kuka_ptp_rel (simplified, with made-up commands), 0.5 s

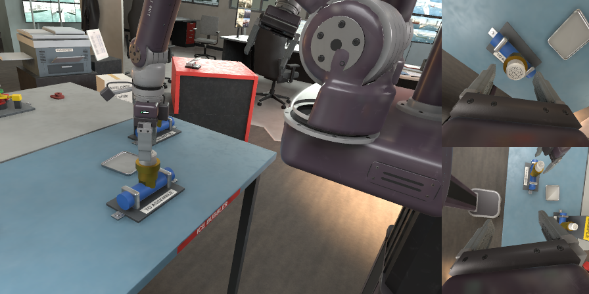R joints 20 -2 15 131 39 47 22, 321 -172 366, 9 46 -88, 94 25 23, 94. L joints -9 47 15 96 0 22 -136, 464 124 149, 0 0 -100, 57 -82 0, 80. Torso joints 896. Base. Camera 1 617 490, 42 -79 -44, -85 -51 11

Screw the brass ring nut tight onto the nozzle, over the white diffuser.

R: PTP_REL {A1 -0.04, A2 0.09, A3 -0.01, A4 -0.09, A5 -0.01, A6 0.00, A7 0.06}
L: PTP_REL {A1 0.01, A2 -6.54, A3 -1.80, A4 2.78, A5 0.02, A6 5.58, A7 -0.03}
